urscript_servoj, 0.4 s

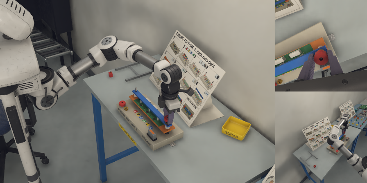R joints -13 112 87 85 68 94 -71, 703 -295 120, 0 0 -100, -5 -100 0, 30. Torso joints 535. Base. Camera 178 -1259 1097, 30 74 -61, 93 -37 0
servoj([-0.2252, 1.9632, 1.5254, 1.4905, 1.1845, 1.6432, -1.2399])
rq_move(185)
set_torso([0.535])
set_base([0.000, 0.000, 0.0000])

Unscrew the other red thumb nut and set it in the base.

servoj([-0.2212, 1.9660, 1.5240, 1.4828, 1.1807, 1.6495, -2.1755])
rq_move(255)
set_base([0.000, 0.000, -0.0001])
